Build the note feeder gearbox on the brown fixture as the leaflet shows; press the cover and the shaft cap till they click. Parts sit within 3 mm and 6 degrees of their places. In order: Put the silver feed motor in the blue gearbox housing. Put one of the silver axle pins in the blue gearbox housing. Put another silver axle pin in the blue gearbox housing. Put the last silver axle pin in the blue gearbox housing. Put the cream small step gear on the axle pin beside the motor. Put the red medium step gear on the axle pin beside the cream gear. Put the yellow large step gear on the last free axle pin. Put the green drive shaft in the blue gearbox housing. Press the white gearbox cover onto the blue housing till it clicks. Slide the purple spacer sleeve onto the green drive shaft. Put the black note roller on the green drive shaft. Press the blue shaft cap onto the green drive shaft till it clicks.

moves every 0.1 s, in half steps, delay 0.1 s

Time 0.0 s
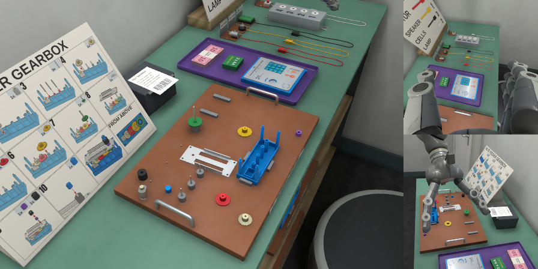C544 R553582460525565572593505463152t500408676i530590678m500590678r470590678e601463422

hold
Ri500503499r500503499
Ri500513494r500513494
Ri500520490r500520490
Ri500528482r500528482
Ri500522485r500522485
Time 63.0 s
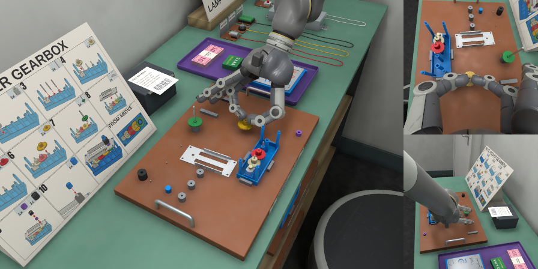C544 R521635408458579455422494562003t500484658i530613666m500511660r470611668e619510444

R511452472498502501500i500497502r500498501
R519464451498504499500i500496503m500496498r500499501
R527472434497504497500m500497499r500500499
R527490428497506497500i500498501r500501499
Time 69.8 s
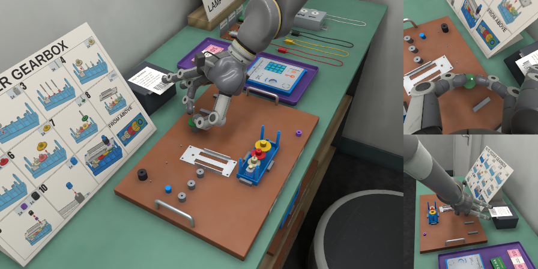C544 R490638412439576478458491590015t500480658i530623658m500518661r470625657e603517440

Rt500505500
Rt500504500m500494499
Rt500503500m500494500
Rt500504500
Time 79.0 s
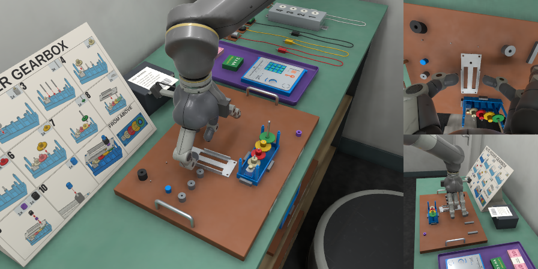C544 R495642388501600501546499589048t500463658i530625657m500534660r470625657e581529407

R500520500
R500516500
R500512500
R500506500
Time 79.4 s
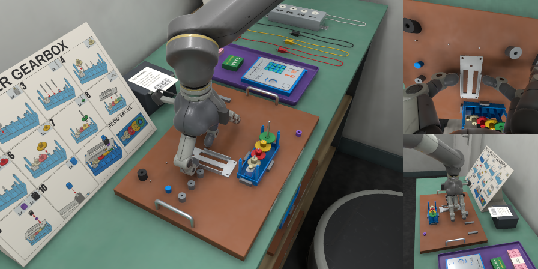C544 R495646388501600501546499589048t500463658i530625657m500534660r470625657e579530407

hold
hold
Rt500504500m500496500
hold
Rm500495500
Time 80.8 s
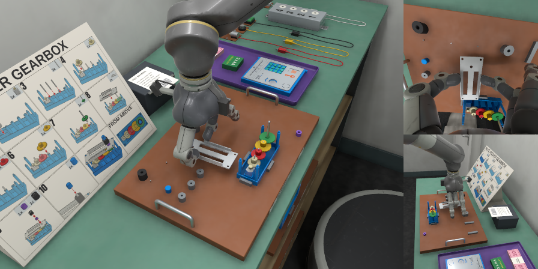C544 R495636388500600501544499590039t500468658i530615665m500530660r470614665e583526407

R506458500500476500500i500492505m500491497r500492505
R511476501499460498500i500492505r500492505
R515486500499446498500i500493504r500493504
R516490499500438500500i500492505r500492504
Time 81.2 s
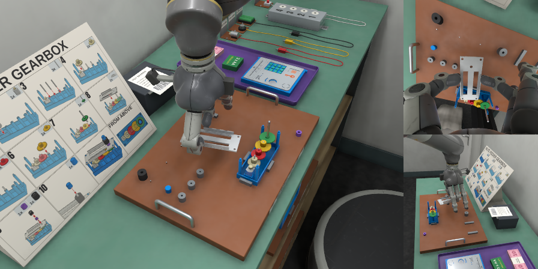C544 R498629388500600501516499599039t500468658i530606671m500530660r470605671e586523409

R516490499500436500500
R517490501499436498500i500494503r500494503e511492522
R517490501499436498500i500498501r500494503e511492522
R517492501500438500500e512492519
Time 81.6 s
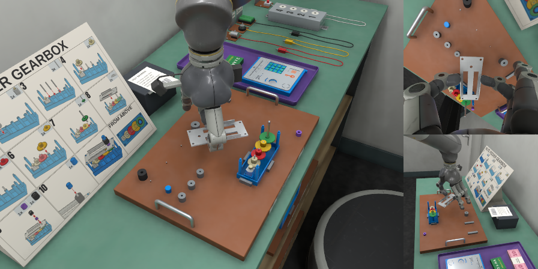C544 R501627388500600501466499594039t500468658i530598675m500530660r470598675e589520413

R516492499500438500500i500498500
R516490499499436498500
R516490499499436498500
R517490501500436500500i500498501
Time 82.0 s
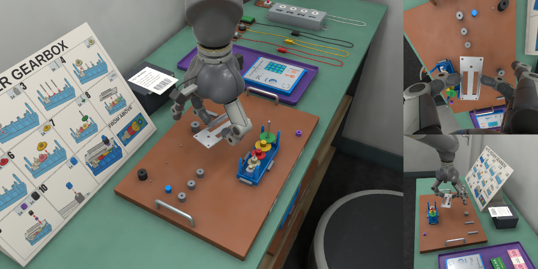C544 R505625388500600501425499566039t500468658i530596675m500530660r470595676e592519417

R517492501500436500500
R516492499500436500500
R516492499499436498500
R516488499499436498500
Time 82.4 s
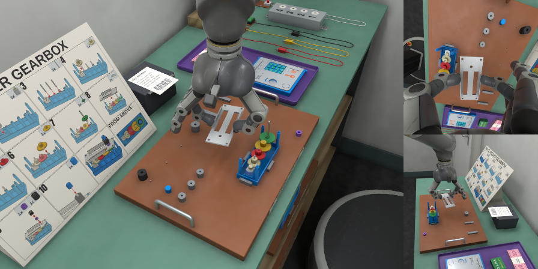C544 R509623387499600500402499522039t500468658i530595676m500530660r470595676e595517420

R517490501500436500500
R517492501500436500500
R516490499499436498500
R515490502499438498500e508498521
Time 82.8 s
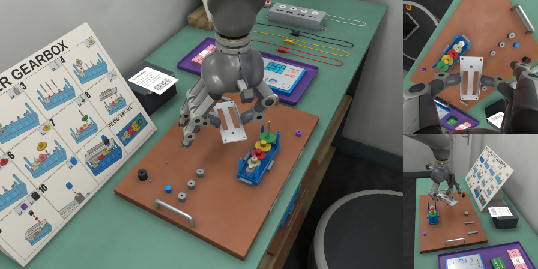C544 R512621387499600500404499472039t500468658i530595676m500530660r470595676e598515423

R517492501500438500500e510496520
R516492499500436500500e511496516
R516490499500436500500e510496514
R516490499500436500500e511498516
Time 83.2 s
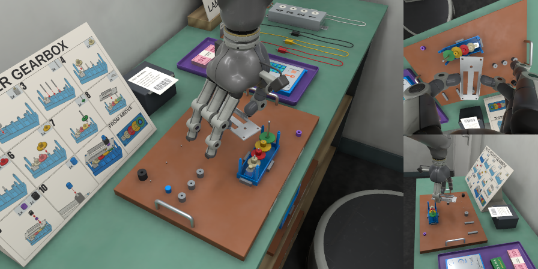C544 R516619387499600499429499429039t500468658i530595676m500530660r470595676e600514427

R517490501500436500500
R517492501501436498500
R516492499501436498500
R516494499500436500500
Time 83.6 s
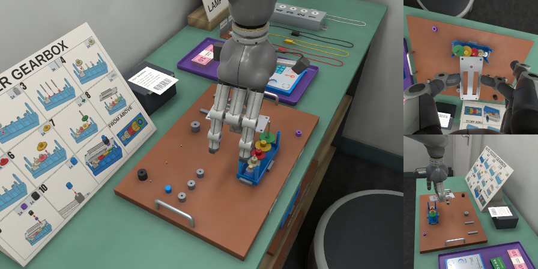C544 R520617387500600499472500404039t500468658i530595676m500530660r470595676e602514430

R516496499500436500500
R516498499500436500500
R515500500500436500500
R517500501500436500500
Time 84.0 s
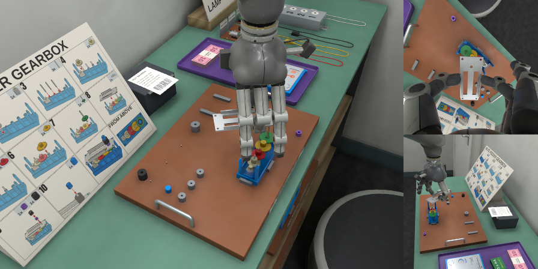C544 R523617387500600499522499403039t500468658i530595676m500530660r470595676e604514433

R517500501499436498500
R516500499499436498500e502506522
R516500499500436500500e502506522
R515504502500442500500
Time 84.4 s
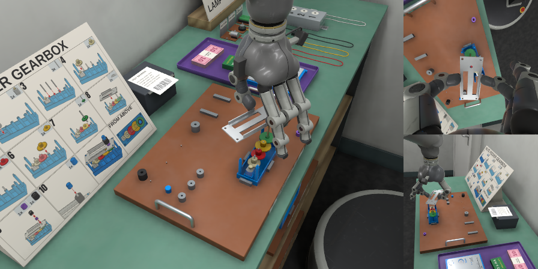C544 R527617387501600499567499426039t500468658i530595676m500530660r470595676e606515437

R513508500500450500500
R510516499500466500500
R506522500500480500500
R502516499
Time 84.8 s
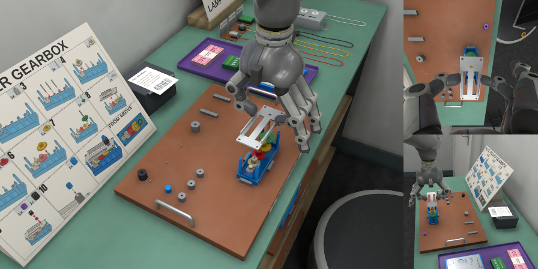C544 R529620387501600500585499448039t500468658i530595676m500530660r470595676e605516440

hold
R500500500500500500500
hold
hold
R500504500499500498500
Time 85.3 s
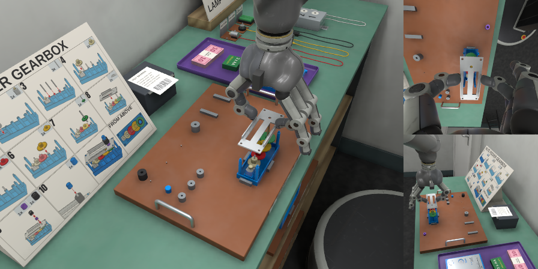C544 R529621387501600499586499449039t500468658i530595676m500530660r470595676e604516440

R501508502499500496500
R501510502
R500508500
R500508500
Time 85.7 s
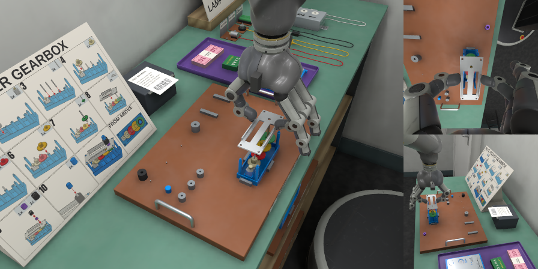C544 R529623387503600499586497449039t500468658i530595676m500530660r470595676e603518441

R500510500
R500516500
R500524500
R500528500
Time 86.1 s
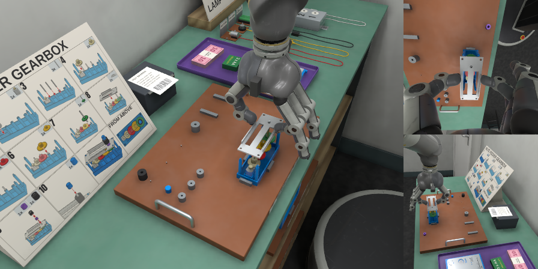C544 R529626387503600499586497449039t500468658i530595676m500530660r470595676e601519441

R500526500
R502518501
R502510501
R500506500
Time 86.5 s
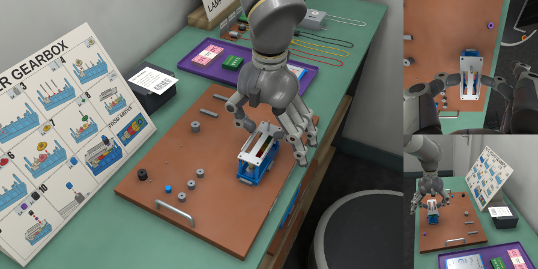C544 R529631387503600499586497448039t500468658i530595676m500530660r470595676e599520442

R500506500
R500506500
R500506500
hold
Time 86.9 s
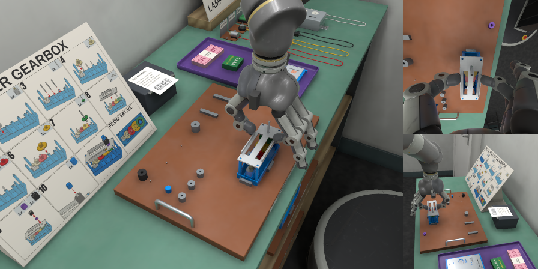C544 R529632387503600499586497449039t500468658i530595676m500530660r470595676e599521442

hold
R500504500t500507497i500502499m500488495r500502499
R500508500t500514494i500506497m500478490r500506497
R500512500t500520491i500505498m500469483r500505498
R500516500t500521490i500501499m500468482r500501499
R500518500i500498501r500497501
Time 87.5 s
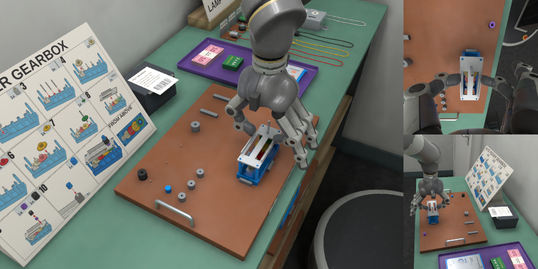C544 R529633387502600499586498449040t500468658i530599674m500531660r470600674e598521442

R500522500i500496502m500468483
R500524500r500498501
R500526500
hold
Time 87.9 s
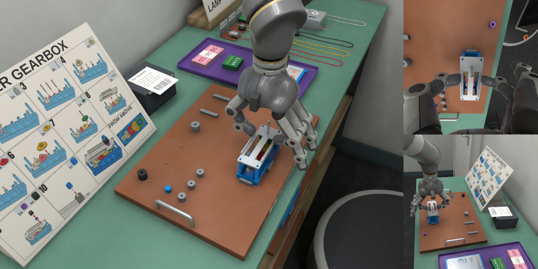C544 R529633387502600499586498449040t500468657i530595676m500531659r470596676e598521442

hold
R502516499
R502508499
R502504499
R500500500t500516494i500499500m500474489r500499500
R500498500t500505498i500499500m500491497
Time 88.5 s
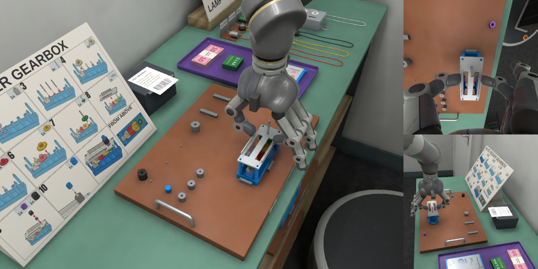C544 R529633387502600499586498449039t500468658i530595676m500531660r470596676e599521442

Rt500499499i500501500m500501499r500501500
Rt500498499i500501500m500502499r500501500
Rt500497499m500503499
Rt500497500i500503498m500502500r500503498
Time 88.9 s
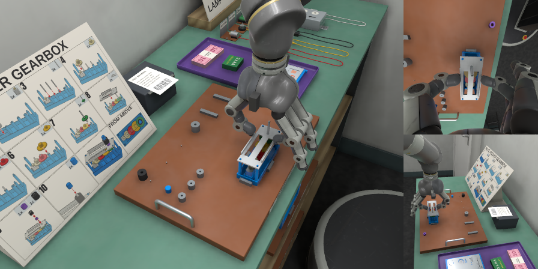C544 R529633387502600499586497449042t500467657i530596676m500532659r470596676e599521442

Ri500516491m500501501r500516491
Ri500517490r500517490
R500498500i500516490r500516490
R502482499i500515489r500514490
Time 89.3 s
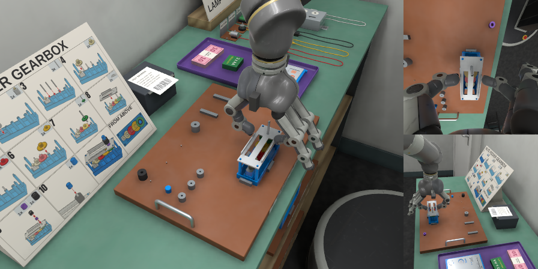C544 R529632387502600499586497449045t500465657i530611667m500533660r470612667e599521442

R502462501500504500500t500506500i500513490m500496500r500513490
R505452503501514498500t500514500i500510492m500488500
R508454506505526494500m500488500
R509466510508542491500t500511500m500489500e512486484
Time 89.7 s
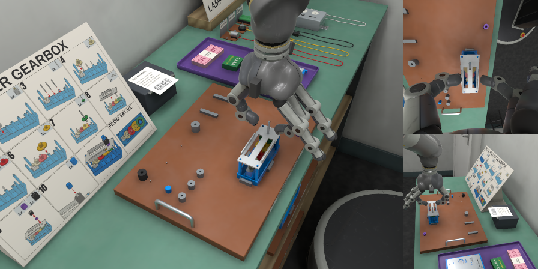C544 R530623388504600500579497439027t500474658i530624657m500524660r470624658e603517439

R514478513508554491500t500502499i500498502m500494497r500499501
R517490514507560490500t500497500i500501500m500497500r500501500
R518496511507562488500t500499500
R516500512504562486500t500502501
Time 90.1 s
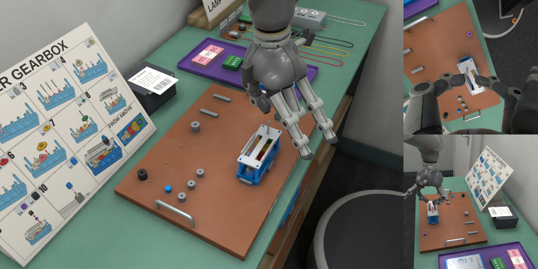C544 R534620391512599502545496411020t500476658i530625657m500519659r470625657e605514436

R517502516502564485500t500503499i500499501m500495498r500499501
R517504516502564485500t500511495i500496503m500483491r500497503
R518504513500562485500t500503498i500499500m500496498r500500499
R518504511498562486500t500500501i500501498m500504503r500501499
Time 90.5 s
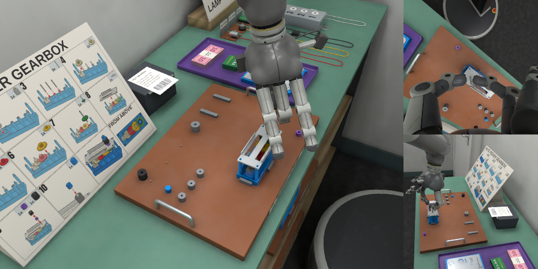C544 R538620393523597494496495400002t500483655i530621660m500508655r470622659e605514436

R517504514496562487500
R517504516494562487500r500502498
R517502516492562488500i500501500
R518502513490562488500i500500501e531490520
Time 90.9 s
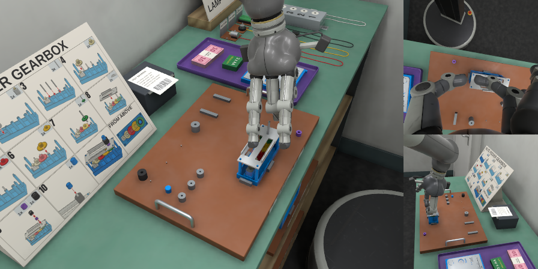C544 R542621396525594478449494414014t500480658i530625656m500517660r470624657e609513438

R517504514489564491500i500500501e537488518
R517506516489564491500
R519506515488562493500
R518514513486560496500
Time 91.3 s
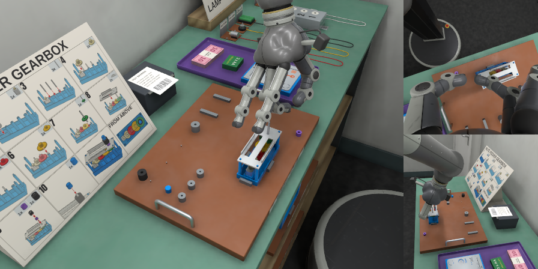C544 R545622399516590460414493450015t500480658i530625657m500518660r470624657e618509440

R518524513486560496500
R517534514487560498500
R516540512487558500500
R518540511488558501500
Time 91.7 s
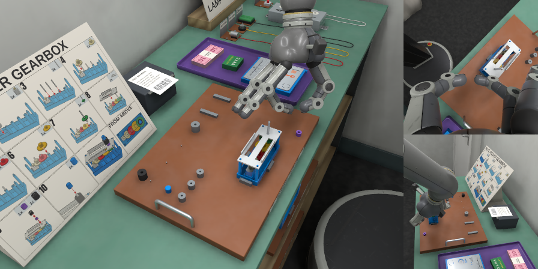C544 R549629401496585448400492495015t500480658i530624657m500518660r470624657e627506440

R516540512488556501500
R516540512488554503500
R514538511489552505500
R513530509493540506500
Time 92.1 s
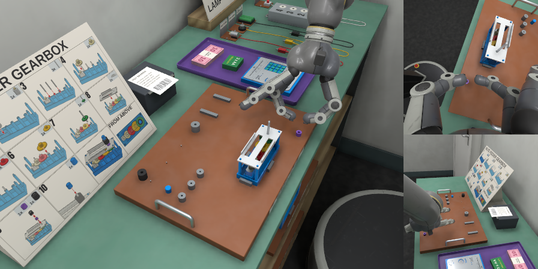C544 R551638404471580447408492538015t500480658i530624657m500518660r470624657e633506442

R510522505495526504500
R504512501499512502500
R500504500501504502500
hold
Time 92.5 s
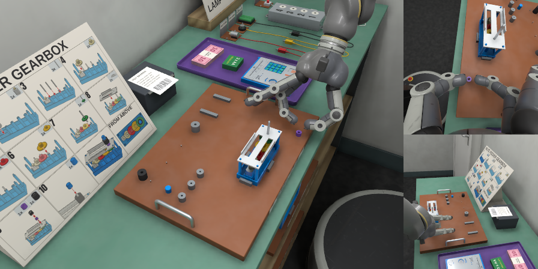C544 R552641405463578450414491550015t500480658i530624657m500518660r470624657e635507446

hold
R501508502
R502516499
R500520500
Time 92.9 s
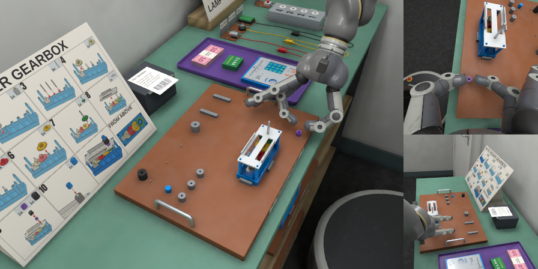C544 R553643405463578450414491549015t500480658i530624657m500518660r470624657e634508449

R500518500
R500514500
R500512500
hold
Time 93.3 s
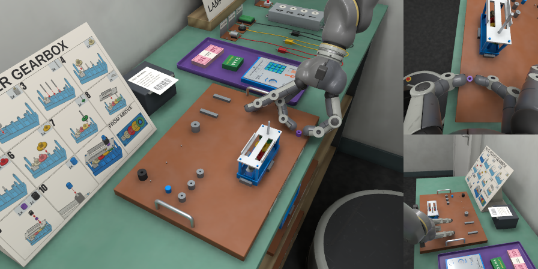C544 R552646405463578450413491549015t500480658i530624657m500518660r470624657e632511453

hold
hold
Rt500504500m500496500
Rt500505500m500495500
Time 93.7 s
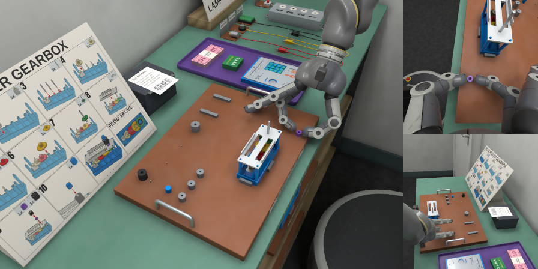C544 R552647405463578450413491549014t500480658i530624657m500517660r470624657e632511453

Rt500505500m500495500
Rt500504500m500495500
Rt500504500m500495500
Rt500499500m500498499
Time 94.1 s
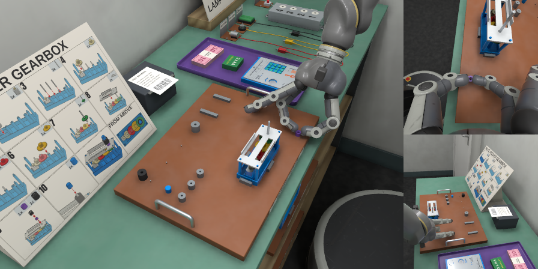C544 R552646405463578450414491549005t500484658i530624657m500513661r470624657e632511453

Rt500501499i500498501m500496497r500497503
R500502500t500502497i500493506m500494495r500493506
R500500500i500490508r500493506
R500488500t500504498i500491507m500493497r500492506
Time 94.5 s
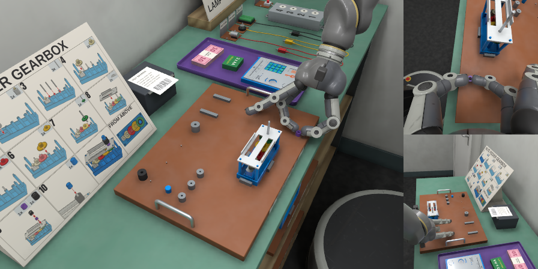C544 R552646405463578450414491549005t500484658i530616664m500512660r470621660e632511453

R497472497i500494504r500492506
R486456489499504498500i500497502m500494498r500492506
R472446481499510498500r500492505
R459438472498514499500m500495497r500492505
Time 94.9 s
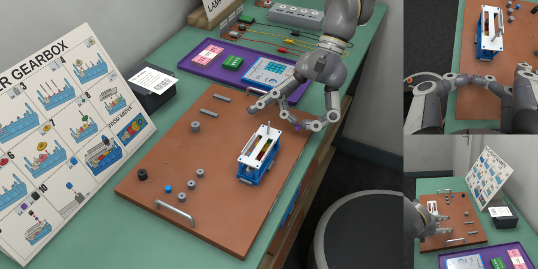C544 R549637403462579452415492553005t500484658i530606672m500512660r470611667e635505441

R453434468498514499500m500494497r500492505
R451434468498516499500r500492505
R451438468498516499500i500502498r500492505
R456452471498514499500r500491504
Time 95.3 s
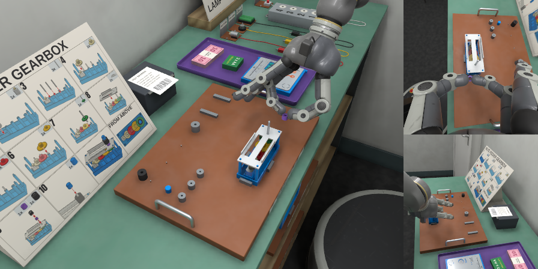C544 R538623396458579456422494563005t500484658i530605672m500512660r470602673e638499422

R462470476498512501500
R472492483498508501500
R483510490500504500500t500503498m500495497
R491512496t500502499i500508495m500497498r500504498
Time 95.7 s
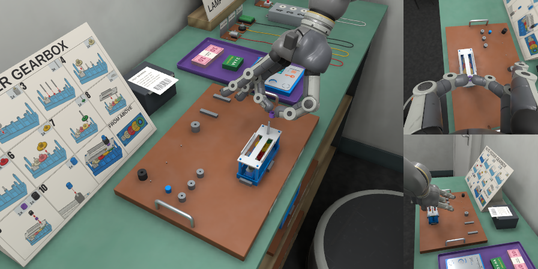C544 R532620392456579458427495568005t500484658i530602674m500512660r470595676e636500422

Ri500511493r500509496
Ri500512492r500511495
R501500502498502501500i500509494r500509495
Rr500506496
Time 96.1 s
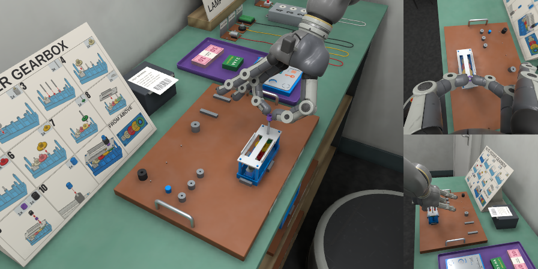C544 R531621392455579458427495568005t500484658i530613667m500512660r470605671e636500423

R500500500
hold
R500504500i500503498r500502499
R501508502
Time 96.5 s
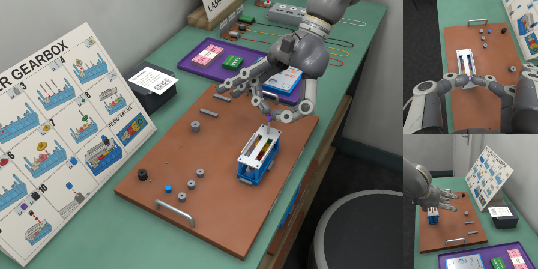C544 R531621392455579458427495568005t500484658i530614666m500512660r470609668e635500424

R501510502
R500508500
R500508500
R500508500
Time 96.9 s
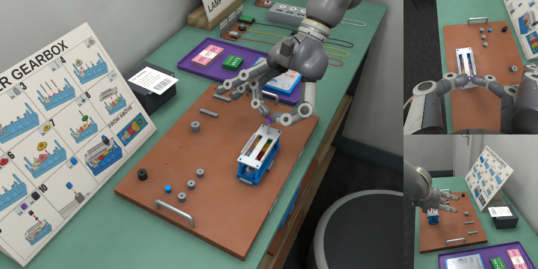C544 R531623392455579458427495568005t500484658i530616664m500512660r470610668e634501427

R500512500
R500518500
R500522500
R502522499
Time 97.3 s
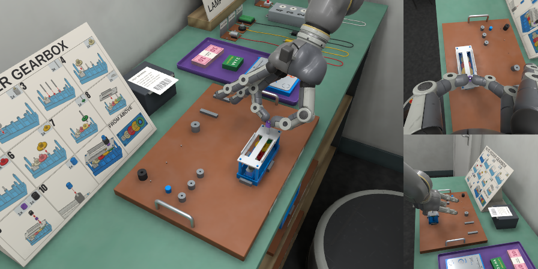C544 R531627392455579458427495568005t500484658i530616664m500512660r470610668e631502431

R502520499
R500520500
R500516500
R500508500
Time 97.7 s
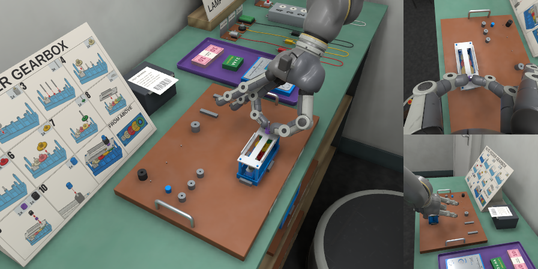C544 R531632392455579457427495568005t500484658i530616664m500512660r470610668e628505436

hold
hold
Rm500498499
Rt500501500m500499500
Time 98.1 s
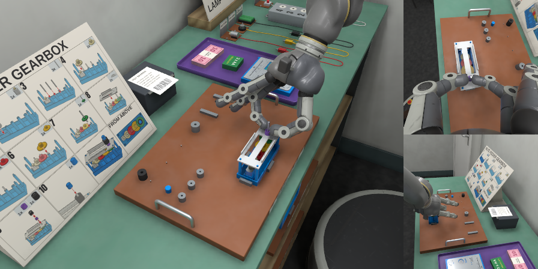C544 R531632392455579458427495568005t500484658i530616664m500512660r470610668e628505437

Rt500499500m500501500
Rt500497500m500502500
Rt500496500m500504500
Rt500497500i500503498m500505500r500505497
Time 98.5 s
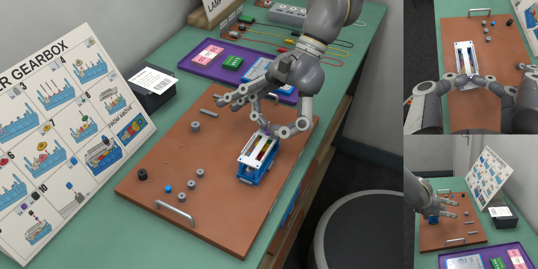C544 R531632392455579458427495568008t500482658i530616664m500513660r470610668e628505437

Ri500505495r500510493
Ri500506495r500511492
R500498500r500509493
R500482500r500506495
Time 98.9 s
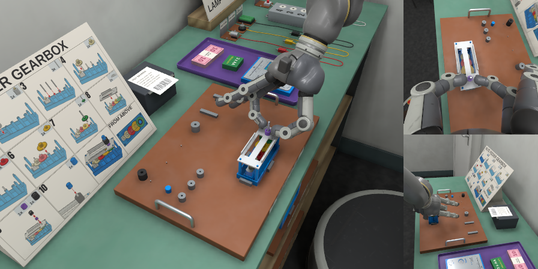C544 R531632392455579458427495568013t500480658i530620661m500517660r470621660e628505437

R500464500i500504496
R495452497502502499500r500502498
R486450496502506499500t500496500i500502498m500504500
R468466491502514499500i500505496r500501499
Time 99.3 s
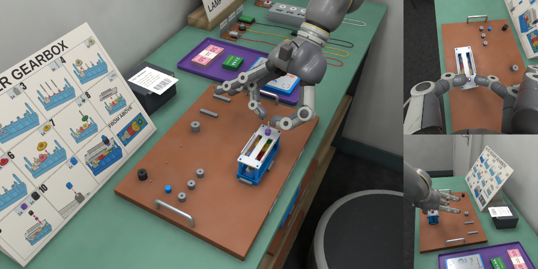C544 R530622392454579460429494570015t500480658i530621661m500518660r470624657e634500424

R455486488501522498500
R452500487501522498500i500503497
R457506488502520499500e468508505
R459508489502520499500e467508501
